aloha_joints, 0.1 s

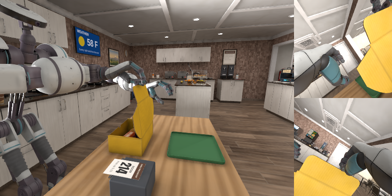R joints 98 37 -85 118 -10 -78 88, 803 -15 323, 79 4 -61, 61 2 79, 0, tips 21 56 151, 30 68 156, 6 66 155. L joints 83 57 -73 101 -14 -21 90, 881 225 211, 70 -26 -67, -63 24 -74, 58, tips 22 -19 154, 30 -97 154, 6 -97 155. Torso joints 491. Base. Camera 1016 -677 379, -27 95 -19, 96 27 0
[1.450, 1.000, -1.282, 1.754, -0.249, -0.369, 1.570, 0.49, 0.022, -0.019, 0.154, 0.030, -0.097, 0.154, 0.006, -0.097, 0.155, 1.714, 0.652, -1.489, 2.055, -0.171, -1.355, 1.544, 0.00, 0.021, 0.056, 0.151, 0.030, 0.068, 0.156, 0.006, 0.066, 0.155, 0.491, 0.000, 0.000, 0.000]

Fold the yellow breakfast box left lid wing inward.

[1.452, 0.996, -1.281, 1.749, -0.250, -0.368, 1.569, 0.49, 0.022, -0.019, 0.154, 0.030, -0.097, 0.154, 0.006, -0.098, 0.155, 1.671, 0.658, -1.511, 2.072, -0.225, -1.371, 1.564, 0.00, 0.021, 0.057, 0.150, 0.030, 0.060, 0.153, 0.006, 0.063, 0.153, 0.490, 0.000, 0.000, 0.000]
